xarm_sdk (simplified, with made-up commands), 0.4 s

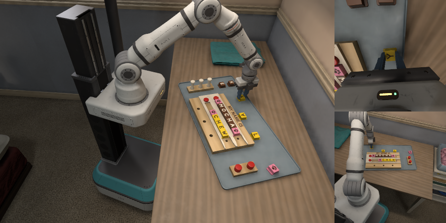R 576 285 28, 0 0 -100, 81 58 0, 27. Base. Camera 512 -708 826, -25 66 -71, 93 36 1
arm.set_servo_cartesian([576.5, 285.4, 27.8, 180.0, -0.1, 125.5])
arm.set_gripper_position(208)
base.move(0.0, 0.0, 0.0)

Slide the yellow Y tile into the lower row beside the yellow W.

arm.set_servo_cartesian([576.9, 245.7, 70.9, 180.0, 0.0, 106.2])
arm.set_gripper_position(145)
base.move(0.2, 0.0, 0.0)
